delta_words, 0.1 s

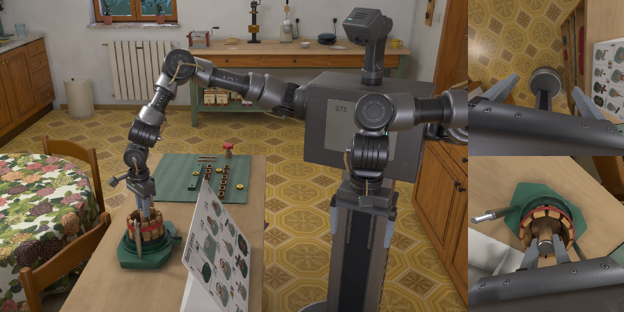R -314 786 1265, 1 100 0, -66 1 76, 27. L 277 594 842, 1 100 0, -88 1 47, 110. Base. Camera 932, -1 42 91, 100 2 0

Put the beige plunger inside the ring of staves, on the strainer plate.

R down 11 away 1 tipaway 0 close 26 L right 0
